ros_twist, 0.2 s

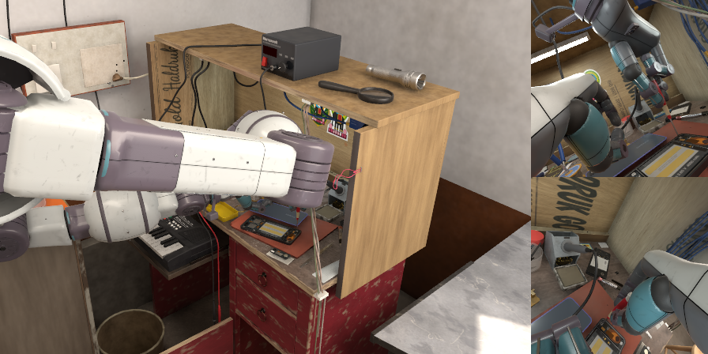R 797 3 857, 8 -3 -100, 62 -78 8, 0, tips 22 44 153, 25 70 155, 9 56 79. L 793 100 830, 71 -25 -65, -66 5 -75, 0, tips 24 -45 133, 27 -72 135, 9 -54 93. Base. Camera -74 -853 1592, 58 66 -47, 76 -65 3

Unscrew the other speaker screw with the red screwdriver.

right_twist: {linear: {x: 0.001, y: -0.003, z: 0.004}, angular: {x: 0.00, y: 0.00, z: 0.52}}
right_gripper: {position: 0.000}
right_thumb: {thumb_x: 0.000, thumb_y: 0.000, thumb_z: 0.000}
right_index: {index_x: 0.000, index_y: 0.000, index_z: 0.000}
right_middle: {middle_x: 0.000, middle_y: 0.000, middle_z: 0.000}
left_twist: {linear: {x: 0.000, y: 0.000, z: 0.000}, angular: {x: 0.00, y: 0.00, z: 0.00}}
left_gripper: {position: 0.000}
left_thumb: {thumb_x: 0.000, thumb_y: 0.000, thumb_z: 0.000}
left_index: {index_x: 0.000, index_y: 0.000, index_z: 0.000}
left_middle: {middle_x: 0.000, middle_y: 0.000, middle_z: 0.000}
cmd_vel: {linear: {x: 0.000, y: 0.000}, angular: {z: 0.00}}
